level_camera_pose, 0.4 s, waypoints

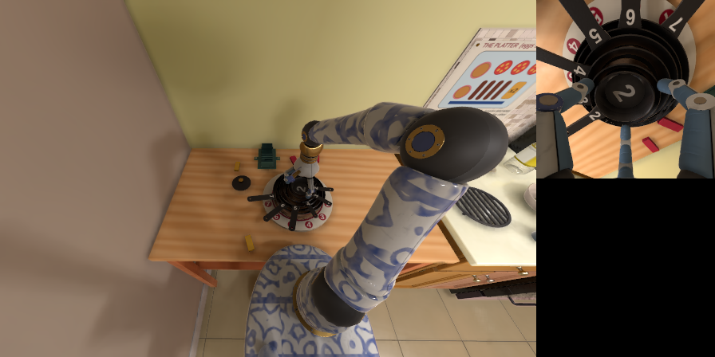R 139 583 433, 1 100 0, -27 0 96, 99, tips 0 -58 147, 50 29 146, -49 28 147. Base. Head 0 52. Camera 707, 0 78 62, 100 0 0
R535646358501600500473500596099t500500500i500500500m500500500 B500500500 E500500

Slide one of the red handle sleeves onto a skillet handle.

R535639358501600500473500596097t500502500i499499500m499500500
